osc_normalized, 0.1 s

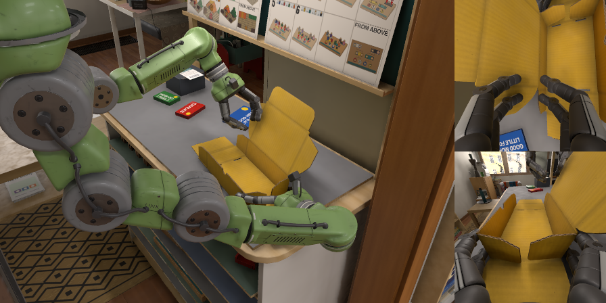R 538 -135 43, 10 96 -28, 99 -10 -1, 126, tips 18 -82 139, 18 69 145, -18 62 148, -18 -81 141. L 625 54 132, 27 -51 -82, -92 11 -37, 30, tips 18 23 147, 18 -23 147, -18 -20 146, -18 23 147. Base. Camera -8 -737 718, 48 68 -56, 81 -59 -2

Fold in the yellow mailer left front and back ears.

[0.000, 0.000, 0.000, 0.000, 0.000, 0.000, -0.86, 0.000, 0.000, 0.000, 0.000, 0.000, 0.000, 0.000, 0.008, 0.000, 0.000, 0.000, 0.000, -0.075, 0.019, 0.005, 0.000, 0.000, 0.000, 0.52, 0.000, 0.000, 0.000, 0.000, 0.000, 0.000, 0.000, -0.009, 0.000, 0.000, 0.000, 0.000, 0.000, 0.000, 0.000]
